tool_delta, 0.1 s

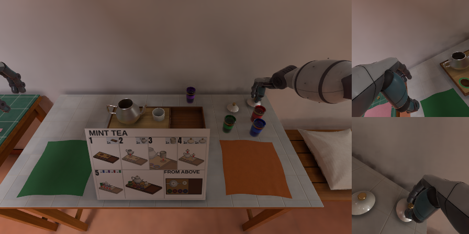R 460 671 741, 1 100 0, 1 0 100, 20, tips 22 37 153, 30 76 155, 6 79 154. L -537 381 422, 1 100 -1, 13 -1 -99, 70, tips 22 -13 154, 30 -103 154, 6 -103 154. Base. Head 0 49. Camera 724, 0 75 66, 100 0 0

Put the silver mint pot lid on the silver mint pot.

R500500500500500500492t499504500i500494500m500495500 L500500500t500500500i500501500m500500500 B500500500
